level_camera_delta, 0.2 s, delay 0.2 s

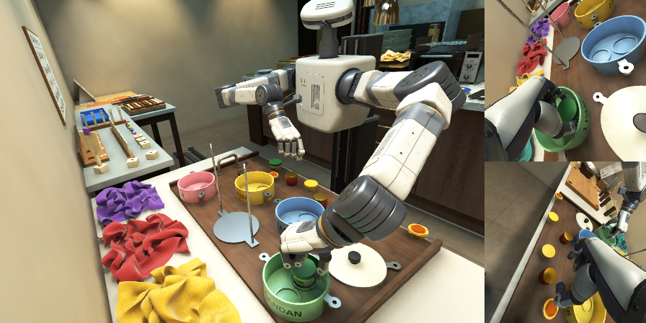R 124 377 775, 0 100 0, 39 0 -92, 32, tips 16 14 109, 16 80 110, 6 43 74, -10 40 66, -21 39 59. L 83 431 378, 0 100 0, 79 0 -62, 28, tips 15 -18 124, 15 -78 126, 6 -44 67, -10 -42 60, -22 -40 54. Base. Camera 488, -4 43 90, 99 10 0

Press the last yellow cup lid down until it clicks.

R500500500t500500500i499500500m500500499r500500500l500500501 L500509499500500500485t500496500i500505500m500500500r500500500l501500500 B500500500
